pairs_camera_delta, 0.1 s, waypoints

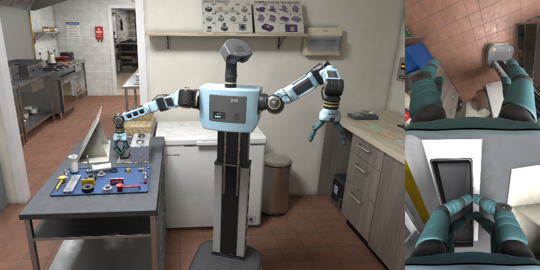R -524 110 2157, -1 95 32, -100 2 -9, 0, tips 19 -6 130, 19 6 131, -19 6 130, -19 -6 130. L 526 17 1414, -1 95 31, -96 -9 26, 112, tips 19 66 131, 19 -66 131, -19 -66 131, -19 66 131. Base. Camera 820, 1 -95 -31

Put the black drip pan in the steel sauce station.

R: position x=+2 y=+4 z=+3 thumb thumb_x=+0 thumb_y=+25 thumb_z=-15 index index_x=+0 index_y=-40 index_z=-34 middle middle_x=+0 middle_y=-39 middle_z=-35 ring ring_x=+0 ring_y=+38 ring_z=-35 | L: position x=+0 y=+0 z=+0 | base forward=+0 left=+0 turn_left=+0.0
